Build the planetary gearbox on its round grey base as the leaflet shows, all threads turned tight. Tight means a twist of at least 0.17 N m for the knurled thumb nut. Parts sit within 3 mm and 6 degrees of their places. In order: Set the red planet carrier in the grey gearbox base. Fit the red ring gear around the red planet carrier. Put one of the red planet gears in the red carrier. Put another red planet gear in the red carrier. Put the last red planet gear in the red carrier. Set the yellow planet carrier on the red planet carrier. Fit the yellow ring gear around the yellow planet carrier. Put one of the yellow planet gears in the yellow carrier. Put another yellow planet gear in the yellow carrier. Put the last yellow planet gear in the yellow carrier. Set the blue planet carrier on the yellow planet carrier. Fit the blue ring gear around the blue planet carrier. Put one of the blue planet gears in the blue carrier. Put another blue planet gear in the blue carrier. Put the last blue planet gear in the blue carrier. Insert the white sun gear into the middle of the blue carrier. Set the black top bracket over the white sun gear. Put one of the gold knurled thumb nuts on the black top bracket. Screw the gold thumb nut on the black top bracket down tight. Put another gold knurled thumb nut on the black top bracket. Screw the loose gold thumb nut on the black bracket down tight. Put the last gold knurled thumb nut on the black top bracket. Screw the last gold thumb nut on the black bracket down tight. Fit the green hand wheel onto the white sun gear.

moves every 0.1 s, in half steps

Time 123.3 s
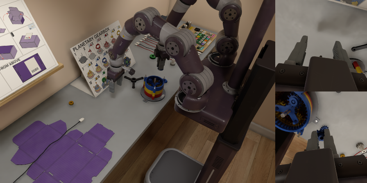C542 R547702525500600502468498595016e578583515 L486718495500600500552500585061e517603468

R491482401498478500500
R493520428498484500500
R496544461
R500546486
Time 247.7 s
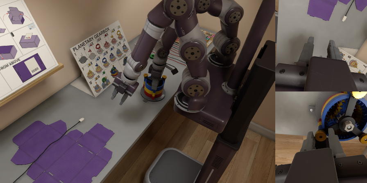C542 R538709492498600500521500598033e572590497 L491687440470595504414471542034e537568432

R502498500502382500500
R504498501502382498500
R504498501502384498500
R502500500500384500500
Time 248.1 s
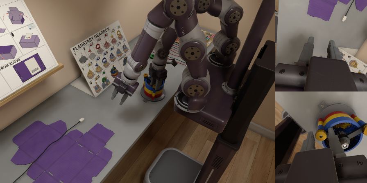C542 R538709492498600500441499581033e572590497 L491687440470595504414471542034e537568432

R502498500500382500500
R502498500502384500500e506504501
R504498501502384500500
R504498501500384500500
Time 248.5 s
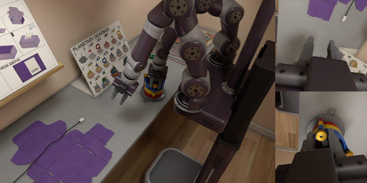C542 R538709492498600500401498511033e573591497 L491687440470595504414471542034e537568432

R504500503500384498500
R502500502502382500500
R502498500502384500500
R502498500502384500500
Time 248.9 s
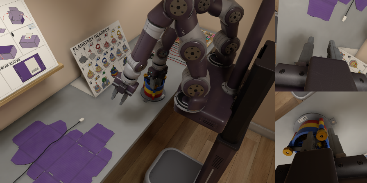C542 R538709492498600500419499442033e572591497 L491687440470595504414471542034e537568432

R502498500500390500500
R502498500500430500500
R502498500500478500481
R502500500500542500500
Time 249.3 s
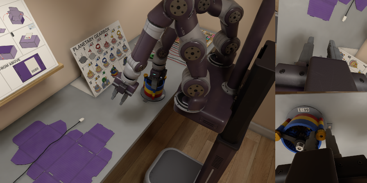C542 R538709492499600500455499411022e572591497 L491687440470595505414471542034e537568432

R506500503500590500500
R506500501500614500500
R506500501498618502500
R504500501498618502500
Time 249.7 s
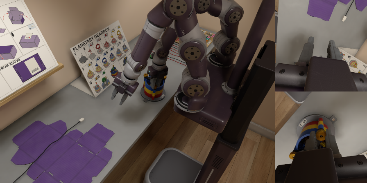C542 R538709492498600500405498470022e572591497 L491687440470595504414471542034e537568432

R504498501498616500500
R504498501498616500500
R504498501498618500500
R502498500498616500500
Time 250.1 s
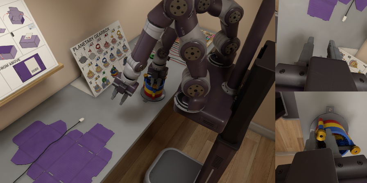C542 R538709492498600500414499550022e572590497 L491687440470595505414471542034e537568432

R502498500498616500500
R502498500498616502500
R502498502498618502500
R502498502498616500500
